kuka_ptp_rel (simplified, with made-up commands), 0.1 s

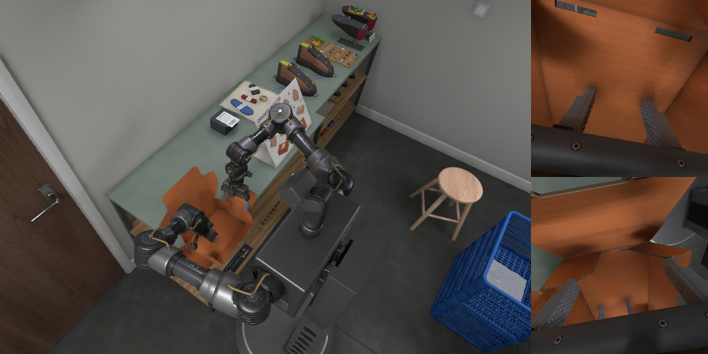R joints 95 27 -111 110 -59 7 75, 452 -133 98, -12 23 -97, -99 -12 10, 109. L joints 86 12 -115 99 -51 -7 86, 468 36 17, 1 -24 -97, 100 3 0, 58. Torso joints 746. Base. Camera -88 520 1443, 31 -52 -80, -81 -58 6

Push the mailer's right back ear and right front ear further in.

R: PTP_REL {A1 -0.02, A2 -0.32, A3 -0.04, A4 -0.60, A5 -0.18, A6 0.55, A7 -0.15}
R: GRIP(87.1)
